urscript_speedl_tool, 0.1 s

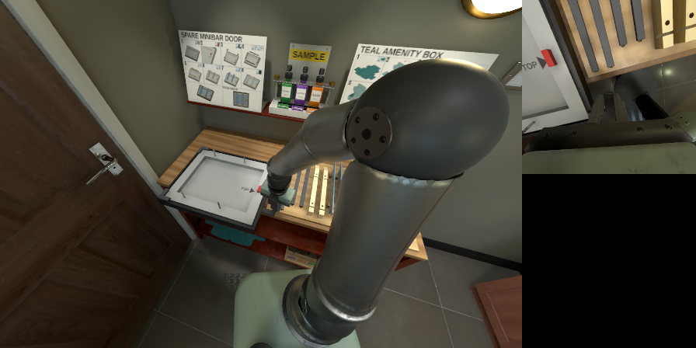R 58 593 347, 1 100 0, 88 -1 -47, 16. Base. Camera 697, 0 75 66, 100 0 0

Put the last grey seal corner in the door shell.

speedl(in_tool([-0.139, -0.156, 0.058, -0.04, -0.01, -0.36]), a=5)
rq_move(254)
set_base([0.000, 0.000, 0.00])
